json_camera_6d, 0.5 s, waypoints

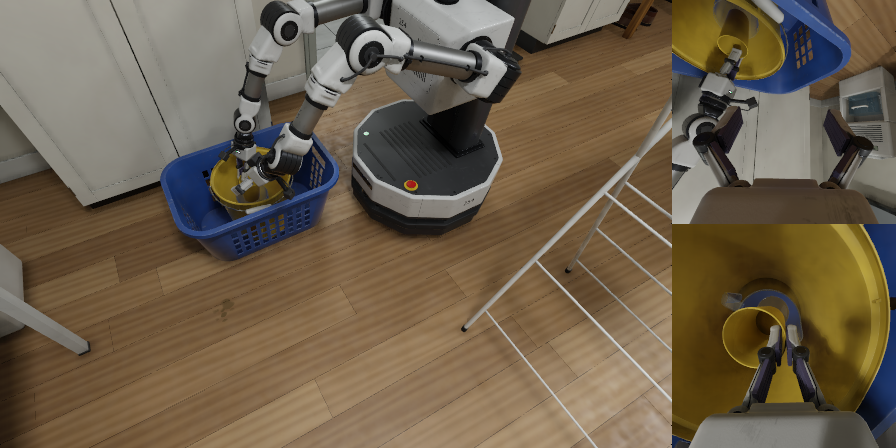R -335 -174 1397, -19 74 65, -84 -46 28, 4. L -256 -128 1117, -61 14 78, -51 69 -52, 96. Camera 1254, 0 -60 -80
{"right": {"position": [-0.335, -0.174, 1.397], "rotation": [-0.506, 0.493, -0.708, -0.842, -0.460, 0.282], "gripper": 0.004}, "left": {"position": [-0.256, -0.128, 1.117], "rotation": [0.612, 0.709, 0.350, -0.507, 0.691, -0.515], "gripper": 0.096}}

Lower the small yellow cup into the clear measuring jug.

{"right": {"position": [-0.335, -0.110, 1.482], "rotation": [-0.508, 0.489, -0.710, -0.841, -0.460, 0.285], "gripper": 0.000}, "left": {"position": [-0.257, -0.128, 1.117], "rotation": [0.613, 0.707, 0.352, -0.503, 0.693, -0.517], "gripper": 0.095}}
